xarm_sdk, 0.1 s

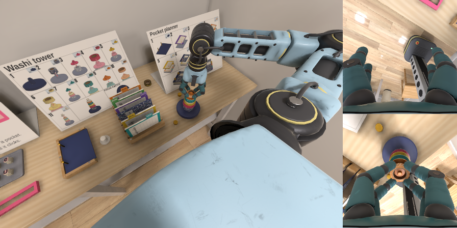R 329 -345 132, 0 0 -100, -79 -61 0, 13, tips 20 -14 129, 19 15 130, -19 14 130, -19 -15 130. L 267 432 249, -1 0 -100, 34 -94 -1, 112, tips 19 66 131, 19 -66 131, -19 -66 131, -19 66 131. Base. Head -40 59. Camera 104 -44 557, 40 -33 -85, -64 -77 0
right.set_servo_cartesian([329.4, -345.1, 131.7, -179.9, 0.1, -52.3])
right.set_gripper_position(100)
right.move_thumb(19.5, -14.4, 129.4)
right.move_index(18.6, 15.0, 129.9)
right.move_middle(-18.6, 14.2, 129.7)
right.move_ring(-18.6, -14.7, 129.6)
left.set_servo_cartesian([267.3, 432.5, 248.9, -179.6, 0.2, 20.0])
left.set_gripper_position(850)
left.move_thumb(18.6, 66.1, 131.0)
left.move_index(18.6, -66.1, 131.0)
left.move_middle(-18.6, -66.1, 131.0)
left.move_ring(-18.6, 66.1, 131.0)
base.move(0.0, 0.0, 0.0)
head.move(-40.0, 58.7)

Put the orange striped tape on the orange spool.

right.set_servo_cartesian([330.0, -345.5, 124.8, -179.9, 0.0, -52.4])
right.set_gripper_position(0)
right.move_thumb(18.9, -8.0, 127.6)
right.move_index(19.6, 2.0, 125.9)
right.move_middle(-17.6, 2.2, 125.7)
right.move_ring(-17.6, -2.1, 124.3)
base.move(-0.1, -0.2, 0.0)
